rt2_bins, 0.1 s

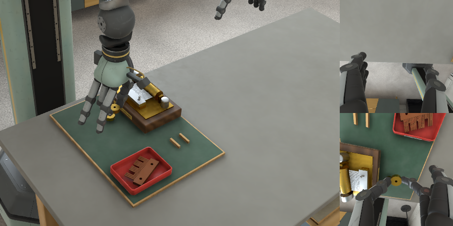R 481 -66 94, -1 -1 -100, 32 -95 0, 18, tips 0 -19 144, 23 79 145, 0 17 146, -23 88 141. L 375 416 178, 0 0 -100, 0 -100 0, 126, tips 0 76 145, 23 -74 147, 0 -74 147, -23 -74 147. Base. Camera 1219 -528 830, -57 50 -65, 59 80 8

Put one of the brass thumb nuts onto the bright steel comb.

0 124 136 128 128 128 168 248 128 128 128 128 128 128 128 128 128 128 128 128 128 128 128 128 128 128 0 128 128 128 128 128 128 128 128 128 128 128 128 128 128 128
